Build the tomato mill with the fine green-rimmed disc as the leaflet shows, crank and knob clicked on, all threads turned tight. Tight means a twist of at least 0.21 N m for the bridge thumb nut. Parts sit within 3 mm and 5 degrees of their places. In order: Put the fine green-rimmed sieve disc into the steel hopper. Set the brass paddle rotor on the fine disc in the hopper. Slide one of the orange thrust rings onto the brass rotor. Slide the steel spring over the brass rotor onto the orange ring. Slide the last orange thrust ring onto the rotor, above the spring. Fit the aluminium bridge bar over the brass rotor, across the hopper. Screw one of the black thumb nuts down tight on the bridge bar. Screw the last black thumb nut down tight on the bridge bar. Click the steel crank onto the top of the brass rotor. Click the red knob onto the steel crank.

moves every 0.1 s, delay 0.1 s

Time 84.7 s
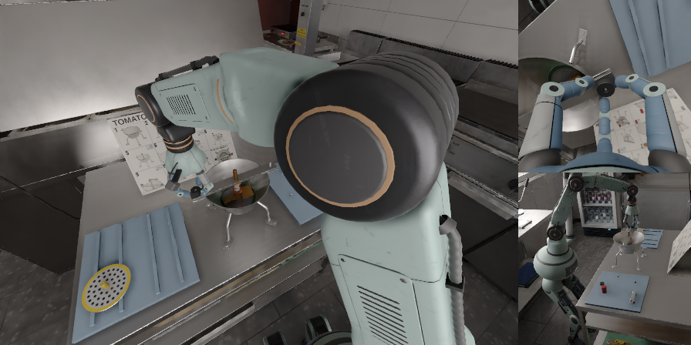C545 R459603337500600500406500534036t500474646i523513646m477513646e521520279

R500500500500443500500
R500500500499444500500
R500500500499444500500
R500500500500444501500
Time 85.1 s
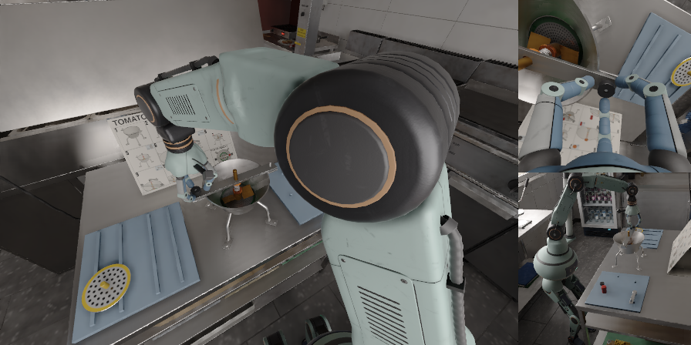C545 R459604337500600500412500452036t500474646i523513646m477513646e520521280

R500500500500444501500
R500500500500444500500
R500500500500445500500
R500500500499444500500
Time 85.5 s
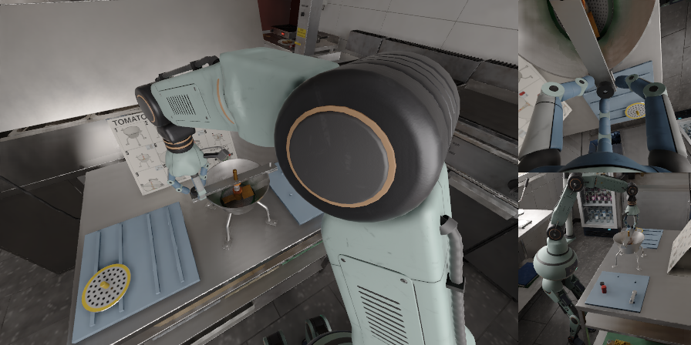C545 R458603337500600500479500402036t500474646i523513646m477513646e521520279

R500500500499448500500
R500500500500468501500
R500500500
hold
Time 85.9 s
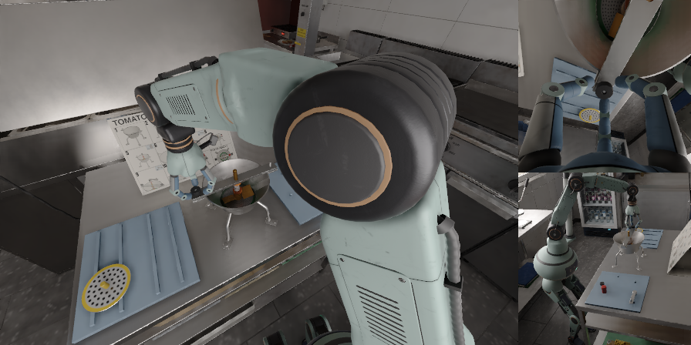C545 R459603337500600500538500407036t500474646i523513646m477513646e521520279

R500500500500500500500
hold
Rt500505500i496498500m503498500
R500500500500501500500
R500500500500502500500t500505500i496498500m503498500
R500500500500502500500t500505500i496498500m503498500
